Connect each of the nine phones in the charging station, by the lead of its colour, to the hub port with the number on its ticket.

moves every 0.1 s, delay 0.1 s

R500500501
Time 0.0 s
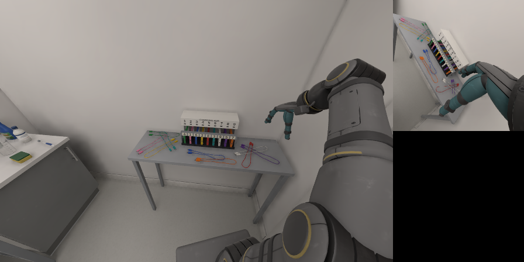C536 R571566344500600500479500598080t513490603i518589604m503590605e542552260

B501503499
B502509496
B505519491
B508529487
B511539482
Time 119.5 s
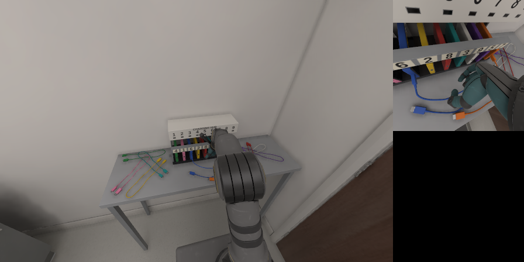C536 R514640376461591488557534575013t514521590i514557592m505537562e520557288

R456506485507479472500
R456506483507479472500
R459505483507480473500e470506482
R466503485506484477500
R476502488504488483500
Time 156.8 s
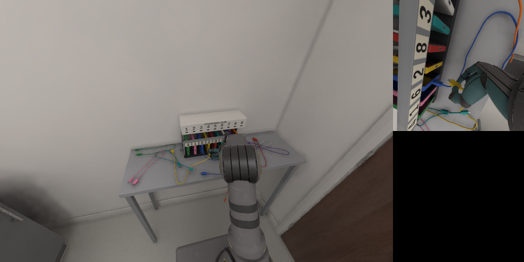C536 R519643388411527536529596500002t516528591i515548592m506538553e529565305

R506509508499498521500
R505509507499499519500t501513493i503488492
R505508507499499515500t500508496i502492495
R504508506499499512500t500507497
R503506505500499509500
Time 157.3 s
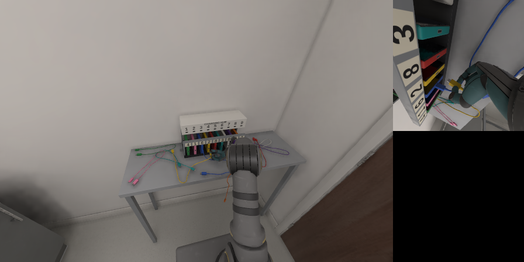C536 R521646391406503533503600499003t516528591i516548592m506538553e536574315

R503504503500500506500
hold
hold
hold
hold
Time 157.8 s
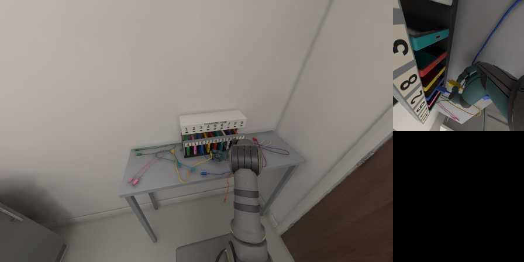C536 R522647392406498533498600499003t516527591i516548592m506538553e537576317

R500500500
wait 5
R499499500
hold
hold
R500500500
hold
R501500501
R500500505499496500500
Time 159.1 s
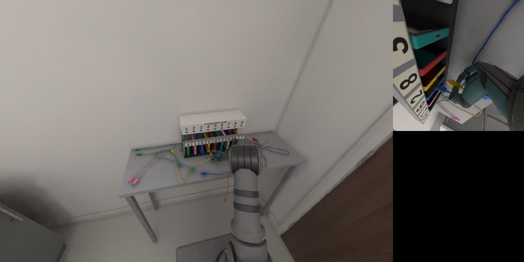C536 R521647392406498533498600499003t516527591i516548592m506538553e537576317

R500500510499493500500
R499500513499490499500
R500500514500490499500
R500499511500493499500
R500500508
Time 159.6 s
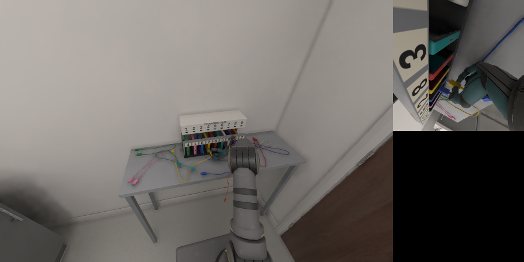C536 R521647396402500522499600498003t516527591i516548592m506538553e539583321

R499499505
R499500504500500500500
R499499504
R499500504
Rt502509496
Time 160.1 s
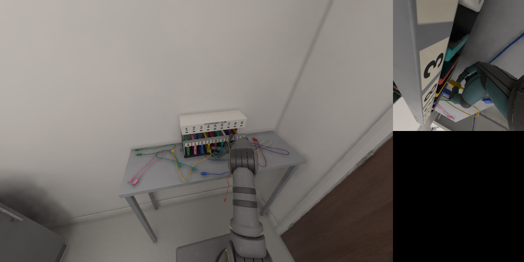C536 R521647398402500520499600498003t515527591i516548592m506538553e539584323

Rt503510495i501490494
Rt503512494i501489493
Rt503514493i502487492
Rt503515492i502486491
Rt503517491i501484489
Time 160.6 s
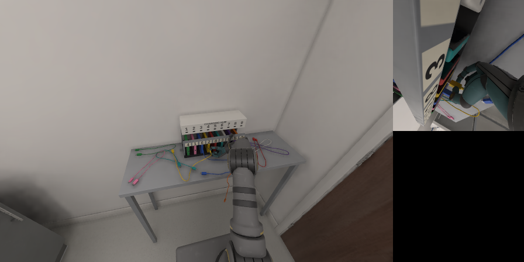C536 R521647398402500521499600498003t515528590i516549592m506538553e539585323

R500500501i503485490
hold
Rt503517491
hold
hold
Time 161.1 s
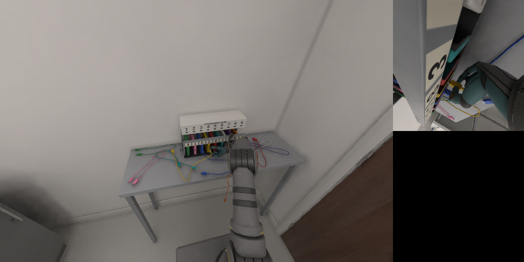C536 R521647398402500521499600498003t515528591i516549592m506538553e539585323

R500500500
R500500499500500499500
R500500498502500497500
R500499499503500494500t503515492i503486491
Rt503510495i502490494
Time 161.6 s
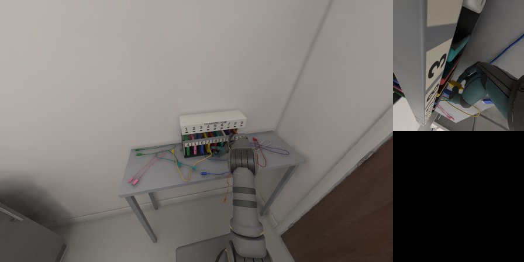C536 R521647398402501521501600499002t516528591i516549592m506538553e538583322

Rt501507497i501493496
R500500501t501508496i501492495
R500500502t501510495i500489493
R500500502t501508497i501492496
R500500503t501509496i501492495
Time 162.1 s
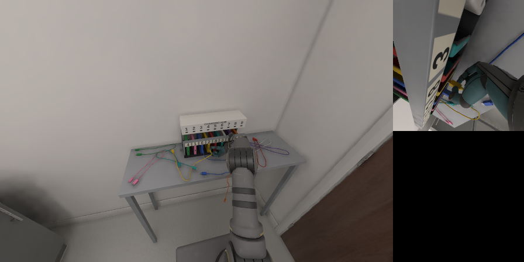C536 R521647398402505521505600501003t516528590i518549592m506538553e538583322

Rt502510495i499489493
Rt503512494
Rt503514493i502487492
Rt503515492i502485490
Rt503516491i501484489
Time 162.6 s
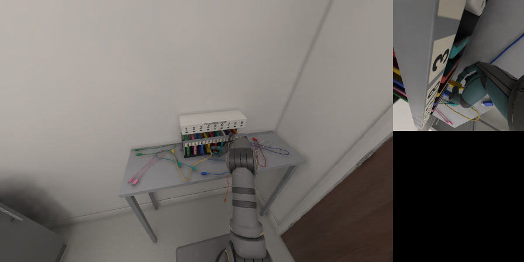C536 R521647398402505521505600501002t515528590i517549592m506538553e538583322

Ri502484489
hold
hold
hold
hold
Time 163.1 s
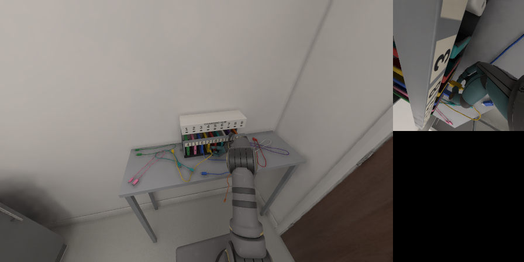C536 R521647399402504521505600501003t516528590i516549592m506538553e538583322

hold
hold
hold
hold
hold
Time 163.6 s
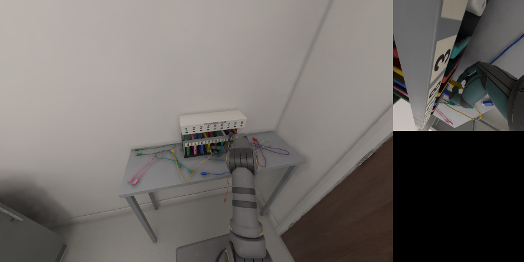C536 R521647399402505521505600501003t516528590i516549592m506538553e538583322

hold
hold
R498501501501504500500t504519489i504482487
R497501501502508500500t504523486i505479484
R497501502502508500500t504524485
R497500504501505500500t504524484
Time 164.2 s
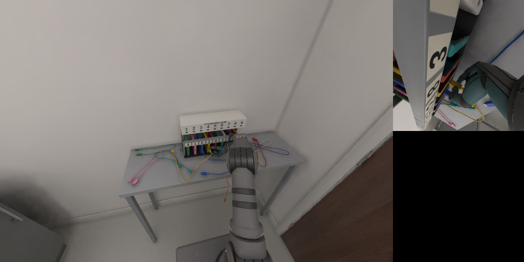C536 R520647399404504527505600502003t516528591i515548591m506538553e537580320

R498500506e495502501
R498500507
R497501508
R497501509
R497501509
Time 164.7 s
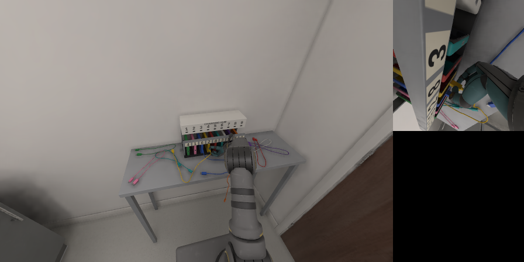C536 R519647400404504529505600502002t516528591i515548591m506538553e536581321

R498500508
hold
hold
R499500504t503523484i505479483
R499500503
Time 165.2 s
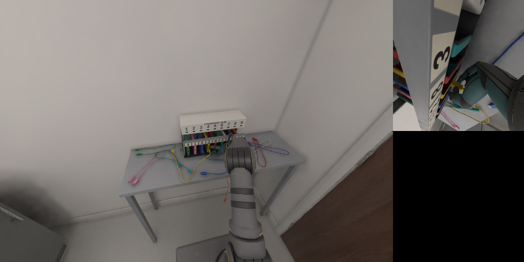C536 R519647401404504529505600503002t514528591i515548592m506538553e536581322

hold
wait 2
R499500503
Rt503520487i504481486
R500500502t502509495i502491495
Rt500499500i500500501
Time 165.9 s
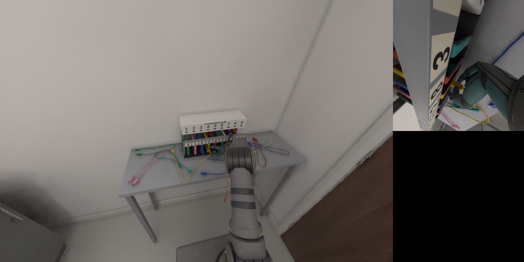C536 R520647401404504529505600502002t514528591i516548592m506538553e536581321

R500500501i500501500
R500500500t500498500i499502500
Rt500498500i499502499
R501500499t500495500i499505499
R504500499t500493501i499507500m500499504
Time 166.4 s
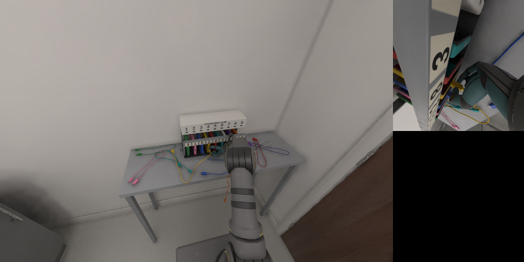C536 R520647400404504529505600502007t514525591i515552592m506538553e536581320

R507500498t500495500m500498506
R510496495t500499500m500499507
R512492492i500501500m500500505
R511482490m500501504
R508474488
